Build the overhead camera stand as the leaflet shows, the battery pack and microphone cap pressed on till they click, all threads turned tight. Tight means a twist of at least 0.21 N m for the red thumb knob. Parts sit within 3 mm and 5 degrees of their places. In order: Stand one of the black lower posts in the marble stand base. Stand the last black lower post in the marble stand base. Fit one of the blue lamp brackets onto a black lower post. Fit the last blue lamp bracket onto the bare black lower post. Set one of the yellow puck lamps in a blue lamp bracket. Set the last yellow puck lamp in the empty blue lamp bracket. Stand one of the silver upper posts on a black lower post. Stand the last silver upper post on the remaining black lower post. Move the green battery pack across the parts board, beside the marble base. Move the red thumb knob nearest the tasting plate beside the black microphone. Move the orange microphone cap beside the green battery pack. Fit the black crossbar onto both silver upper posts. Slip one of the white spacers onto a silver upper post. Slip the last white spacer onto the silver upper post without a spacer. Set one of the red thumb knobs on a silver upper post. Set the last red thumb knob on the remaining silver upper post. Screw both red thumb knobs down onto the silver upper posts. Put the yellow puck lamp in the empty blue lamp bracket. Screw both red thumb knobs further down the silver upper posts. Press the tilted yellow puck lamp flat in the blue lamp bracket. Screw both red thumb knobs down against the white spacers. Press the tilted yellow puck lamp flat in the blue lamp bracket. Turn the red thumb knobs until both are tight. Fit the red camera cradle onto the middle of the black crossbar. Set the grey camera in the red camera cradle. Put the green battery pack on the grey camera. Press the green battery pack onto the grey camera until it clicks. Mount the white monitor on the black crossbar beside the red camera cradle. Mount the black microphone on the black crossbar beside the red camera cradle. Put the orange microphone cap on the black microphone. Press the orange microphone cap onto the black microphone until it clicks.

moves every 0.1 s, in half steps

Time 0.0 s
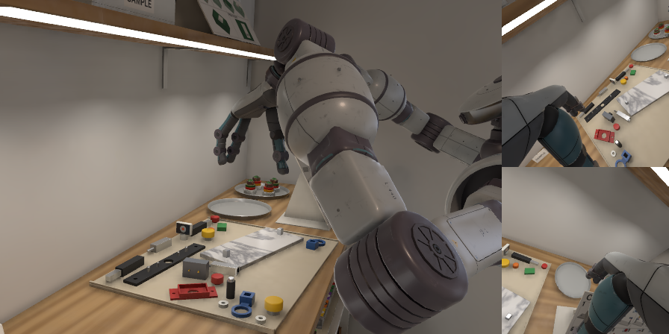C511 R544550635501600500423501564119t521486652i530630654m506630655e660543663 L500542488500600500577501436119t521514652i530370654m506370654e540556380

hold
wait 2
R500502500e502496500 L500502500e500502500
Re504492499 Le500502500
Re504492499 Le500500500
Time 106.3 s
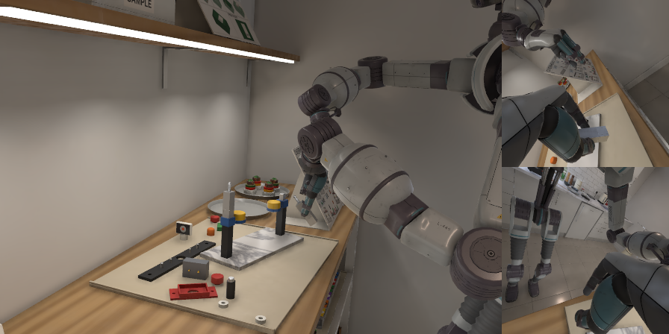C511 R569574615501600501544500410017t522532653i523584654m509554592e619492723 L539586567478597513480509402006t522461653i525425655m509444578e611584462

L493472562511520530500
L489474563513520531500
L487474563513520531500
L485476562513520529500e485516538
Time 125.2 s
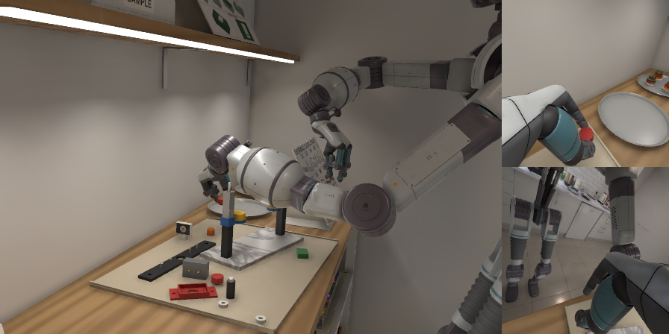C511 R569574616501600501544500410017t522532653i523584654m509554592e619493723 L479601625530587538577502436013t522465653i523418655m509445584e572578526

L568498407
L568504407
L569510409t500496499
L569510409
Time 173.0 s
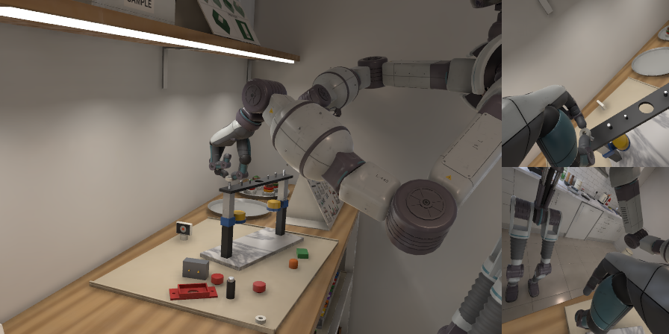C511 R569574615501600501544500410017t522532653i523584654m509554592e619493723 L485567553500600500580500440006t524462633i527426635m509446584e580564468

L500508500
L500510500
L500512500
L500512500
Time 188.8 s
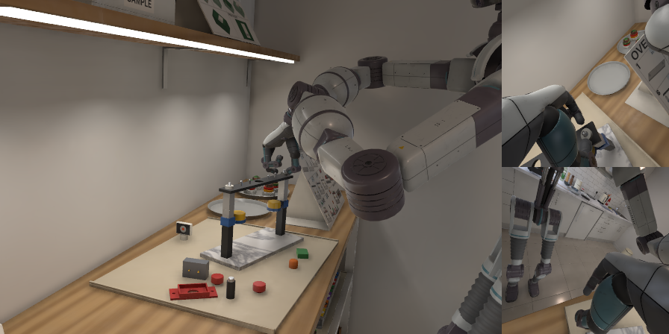C511 R569574615501600501544500410017t522532653i523584654m509554592e619493723 L524574604513599491577485439018t524469633i525415635m509446592e561553486

L500500500
hold
hold
L500486500
L500468500
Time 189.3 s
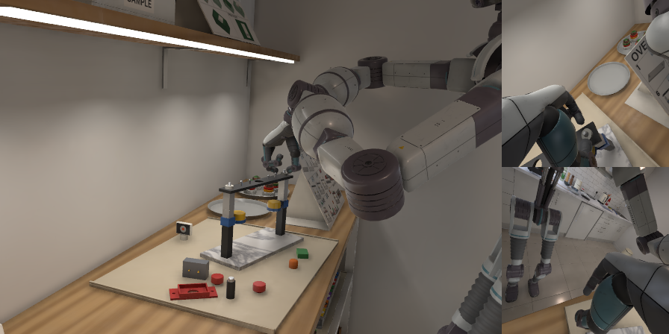C511 R569574615501600501544500410017t522532653i523584654m509554592e619493723 L524572604513599492577485439018t524469633i525415635m509446592e561553486

L500448500
L500440500
L500446502
L500460502
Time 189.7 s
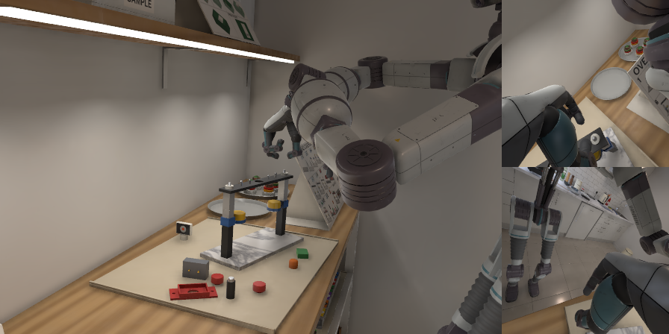C511 R569574615501600501544500410017t522532653i523584654m509554592e619492723 L524561604513599492577485439018t524469633i525415635m509446592e558548488

L500478500
hold
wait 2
Lt500501501i500499502
Lt501507509i498490511
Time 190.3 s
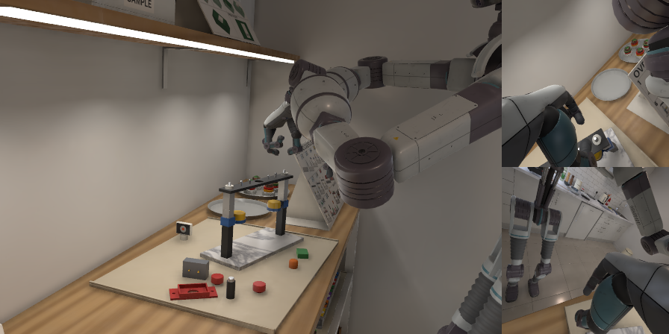C511 R569574615501600501544500410017t522532653i523584654m509554592e619493723 L524559604513599491577485439019t524469634i525415636m509446592e557547489

Lt500523519i496473518
Lt499536517i497465514
Lt499536508i499471505
Lt497522500
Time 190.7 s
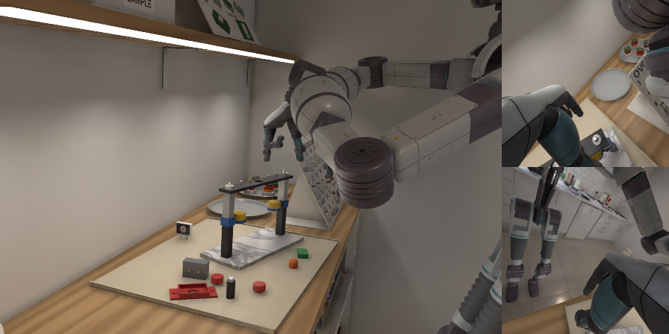C511 R569574615501600501544500410017t522532653i523584654m509554592e619493723 L524559604513599491577485439073t524504653i521377654m509446592e557547489

Li501494498
Lt498503499i500498499
hold
hold
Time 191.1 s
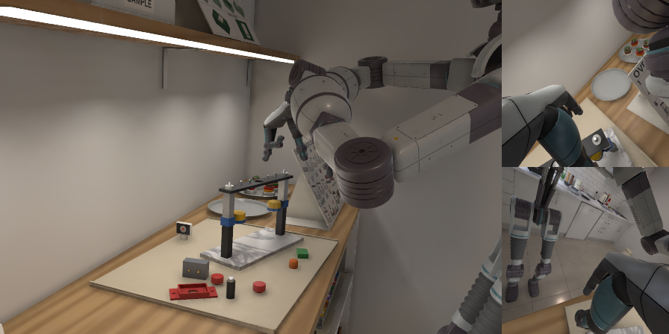C511 R569574615501600501544500410017t522532653i523584654m509554592e619493723 L524559604513599491577485439083t521514652i522376654m509446592e557547489

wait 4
L497486493500498500500t500494501i500501500
L493476482500494500500t500490501i500505500
L479476458500486502500t500488501i500507500
L467488433499478504500t500489501i500506499e512482447
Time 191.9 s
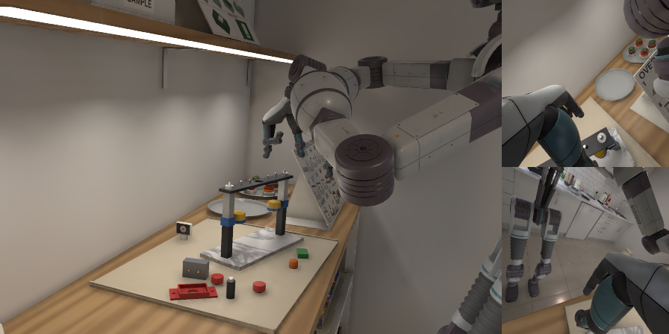C511 R569574616501600501544500410017t522532653i523584654m509554592e619492723 L522555600513599492580485442070t522504653i522383656m509446592e557545486

L457498411501470504500t500490500i500505498
L451506400501468506500t500489500i500505499
L449512397499466506500t500489500i500507500
L451514400499466506500t500489500i500509500
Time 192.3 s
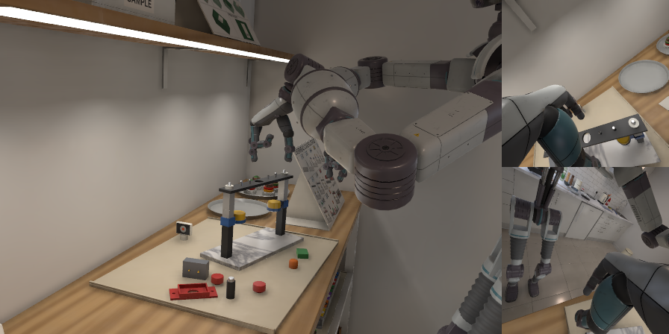C511 R569574615501600501544500410017t522532653i523584654m509554592e619493723 L513556580510599495592489462053t521491653i522391655m509446592e563543471

L451514400499466506500t500489500i500511500
L451514400499466506500t500490500i500511500e536482433
L451514400499466506500t500491500i500511500e535480439
L449514397499466506500t500502500i500501500e535482443
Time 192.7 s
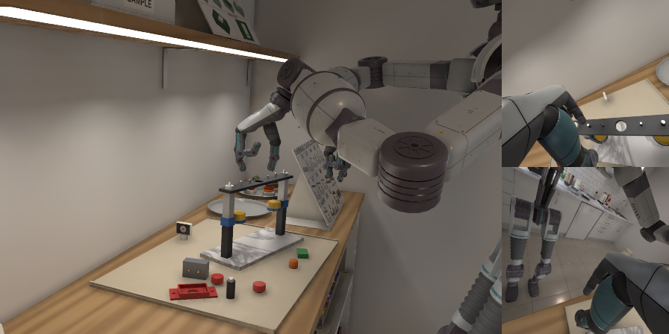C511 R569574616501600501544500410017t522532653i523584654m509554592e619493723 L502559559507600498599493486033t521478653i522405655m509446592e571539457

L449516397499466506500t500497499i500505499m500500498e536484450
L451518400499466506500t499500500i500503500m500500501e533484453
L450520404499466508500t500496500i500505500
L454532406499468506500t500496500
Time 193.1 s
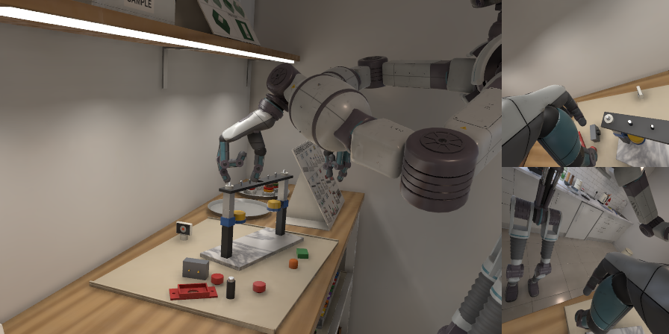C511 R569574615501600501544500410017t522532653i523584654m509554592e619493723 L491562537504600499599496511030t521477653i522409655m509446593e578536447

L458548415499472506500i500503500m500500499
L465570427499476506500t501500500i500501500m499500500
L474594442499480504500t500501500i500501500
L481604460499486504500t500499500i500499500m500500501e524520490
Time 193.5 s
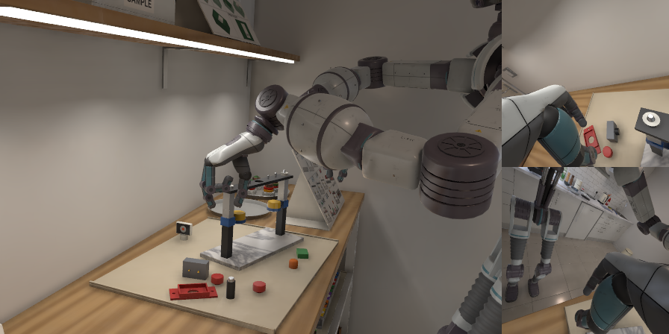C511 R569574615501600501544500410017t522532653i523584654m509554592e619493723 L483576521501600500596499529026t522475653i522411655m508446593e584538442

L488610477500492502500
L494612487500494502500
L499606494
L500594498
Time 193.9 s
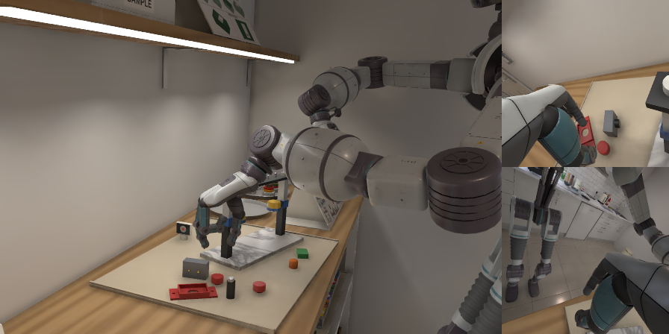C511 R569575615501600501544500410017t522532653i523584654m509554592e619493723 L481599517500600500594500534026t521474653i522410655m509446593e587544443

L500568500
L502548502
L502524502
Le498498498
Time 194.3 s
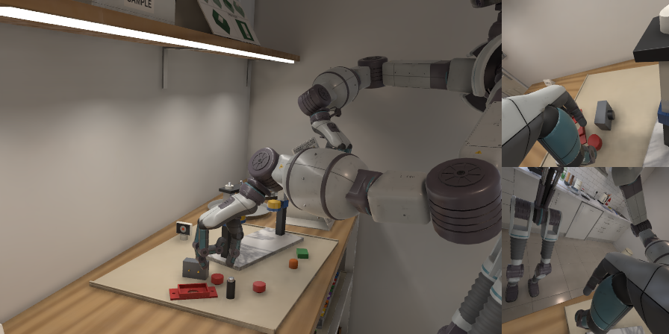C511 R569574615501600501544500410017t522532653i523584654m509554592e619492723 L481609517500600500594500534026t522474653i522410655m509446593e589549445

hold
hold
L500508500
L500520500
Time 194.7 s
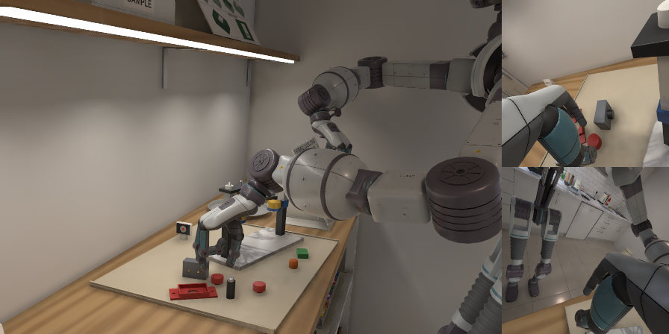C511 R569574616501600501544500410017t522532653i523584654m509554592e619493723 L481610517499600500594501534026t522474653i522410655m509446593e589548444

L502532500
L500534500t500499500i500502500
L500532500t500496500i500505500
L500524500
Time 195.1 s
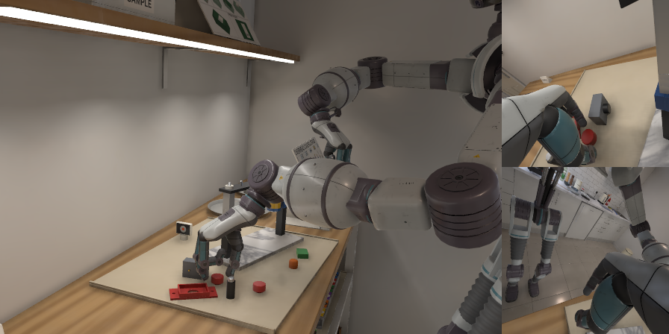C511 R569574615501600501544500410017t522532653i523584654m509554592e619493723 L481617517500600500594500534023t522472653i522412655m509446593e589551446

L500512502t500496500i501505500
Lt500497500i501505500
Lt500497500i501505500
Lt499497500i500505500
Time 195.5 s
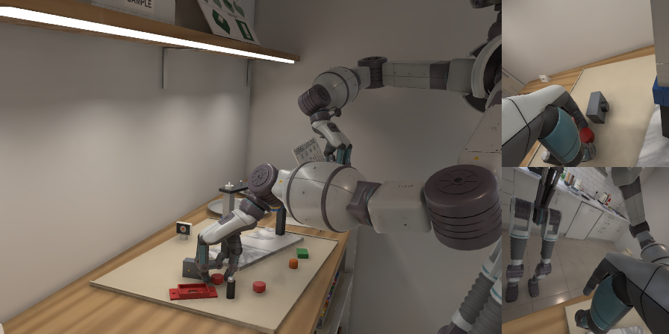C511 R569574615501600501544500410017t522532653i523584654m509554592e619493723 L481618517500600500594501534016t522468653i523418655m509446593e589552446

Lt499496500i500505500
Lt500499500i500502500
Lt501495499i501505498m500500497
L500498500t501491498i501509497m500501496
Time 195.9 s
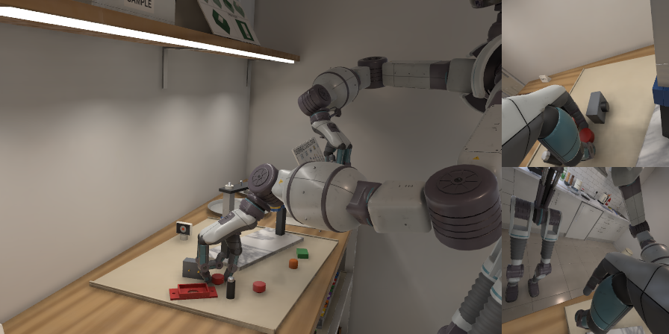C511 R569574615501600501544500410017t522532653i523584654m509554592e619493723 L481618517499600500594501534014t521467653i523420655m509446593e589552446

L500486500t501490497i501509497m500501496
L500474500t501489498i501510498m500500496
L500464500m500500496
L500466500t501490498m500500496
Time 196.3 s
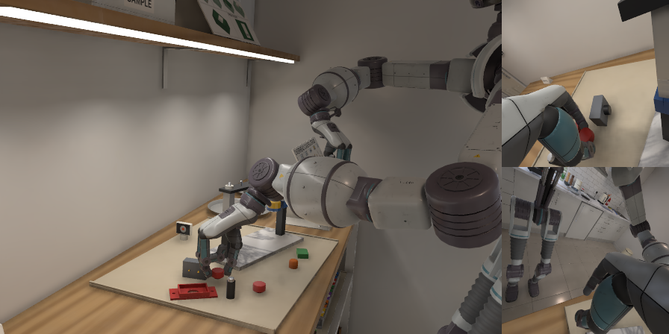C511 R569574615501600501544500410017t522532653i523584654m509554592e619493723 L481614517499600500594501534013t522466653i523421655m509446587e589550445

L500478500m500500496
hold
Lm500500496
hold
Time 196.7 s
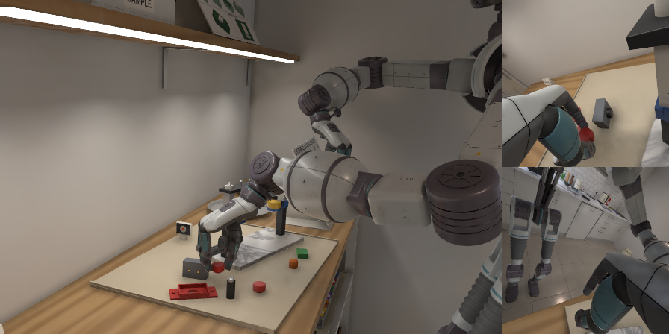C511 R569574615501600501544500410017t522532653i523584654m509554592e619493723 L482611518499600500594501534012t522466653i523421655m509446583e589549445

L500496500t500492498i501509497m500499497
L500484500t500494499i501507498m500499498
L500468500t500495499i501506499m500498498e495482493
L500448500t501495499i501505499m500499500
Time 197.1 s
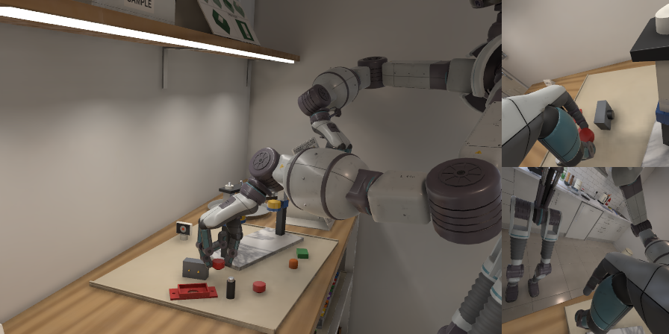C511 R569574615501600501544500410017t522532653i523584654m509554592e619493723 L482608517499600500594501534014t521467653i523421655m509445579e588548444

L500428502t501496499i501504499m500500502
L501410508500504500500m500501503
L501400516500506500500t500497499i500503499m500501503
L501398531500512500500m500500503e477470502
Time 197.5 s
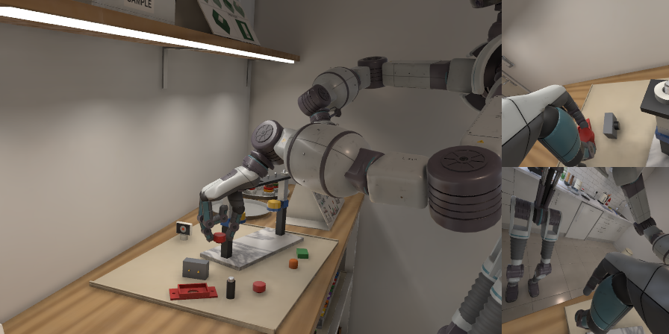C511 R569574615501600501544500410017t522532653i523584654m509554592e619493723 L482590519499600500595501532014t522467653i524420655m509445582e586542442

L506406546500518498500e474474509
L507416562500524498500m500500502e470484517
L508426577502528498500m500500502e469494527
L509442583502530498500t500497500e466500532
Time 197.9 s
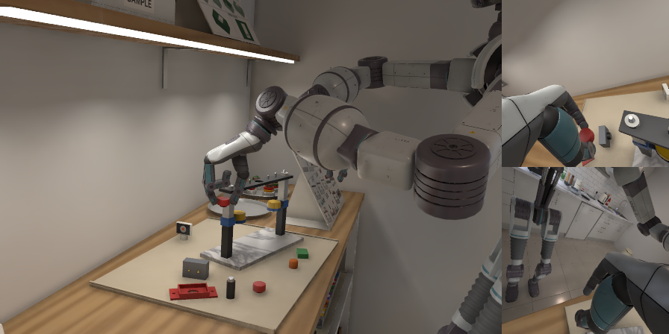C511 R569575615501600501544500410017t522532653i523584654m509554592e619493723 L483572532499600500599501516014t522467653i523420655m509445584e580538446

L507446587502532500500e465500534
L509462583502532500500m500500501
L507468572502528500500i500503500
L507484552502520500500
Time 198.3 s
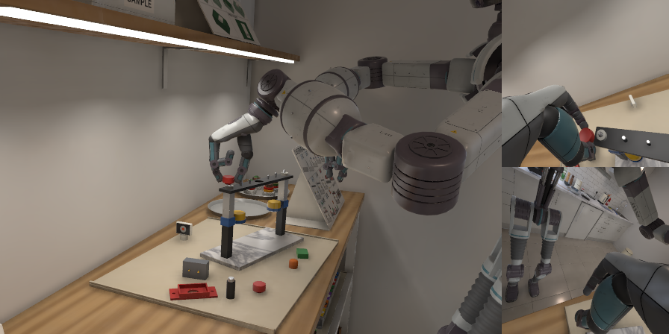C511 R569574616501600501544500410017t522532653i523584654m509554592e619493723 L485563549499600501600501494015t522467653i523420655m509445586e574539453

L504496533502512500500
L501504514
L499500504
hold
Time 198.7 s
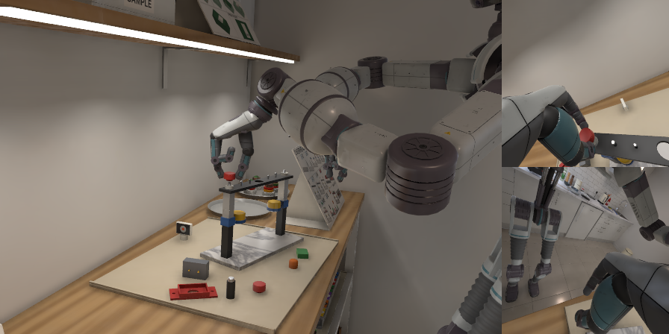C511 R569574615501600501544500410017t522532653i523584654m509554592e619493723 L486563553499600501599501488014t522467653i523420655m509445586e572540455

L500500500
hold
L500502500
L500506500
L500508500
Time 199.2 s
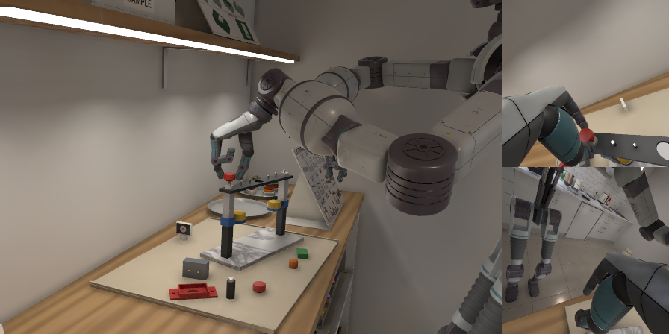C511 R569574615501600501544500410017t522532653i523584654m509554592e619493723 L486563553499600502599501488014t522467653i523420655m509445586e572540455

L500510500
L500510500
L500510500
L500506500
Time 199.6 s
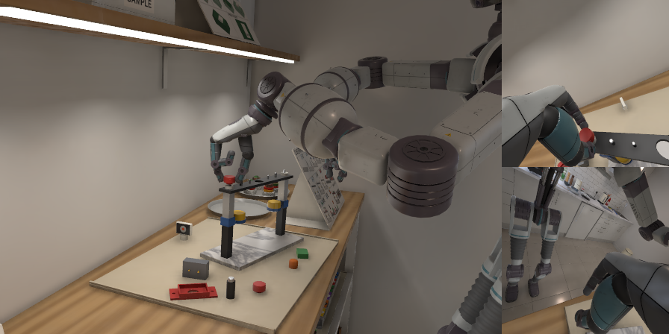C511 R569574615501600501544500410017t522532653i523584654m509554592e619493723 L486565553499600502599501488014t522467653i523420655m509445586e573541455

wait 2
Rt500499501i500502501m500500501
Rt499490503i500513503m499501514
Rt499474502i503528502m498516540
Rt500463499i507536499m498547555
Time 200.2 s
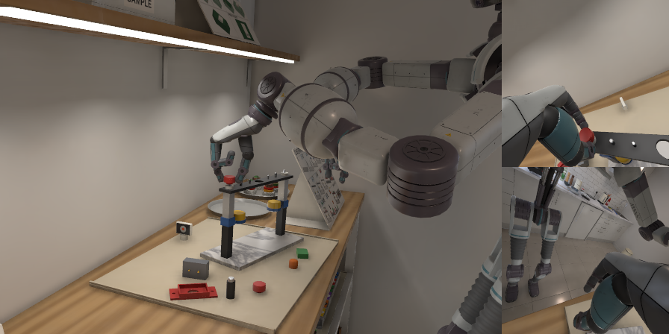C511 R569574615501600501544500410037t521520656i523599657m508556611e619493723 L486565553499600502599501489014t522467653i523420655m509445586e573541455

Rt501466496i507528497m501570543
Ri508517496m502553519
Ri505507498m502530503
Rm501512500
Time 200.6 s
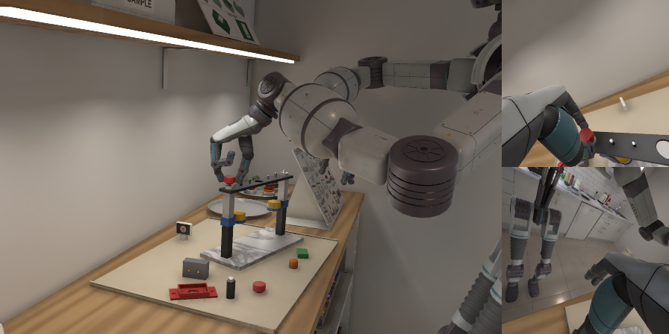C511 R569574615501600501544500410117t522487652i533626655m509623654e619493723 L486565553499600502599501488014t522467653i523420655m509445586e573541455

hold
hold
Rm500501500
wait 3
Lt499498499
Lt499499500i500501500
Lt500501500i500499500
L500502500
Li500499500
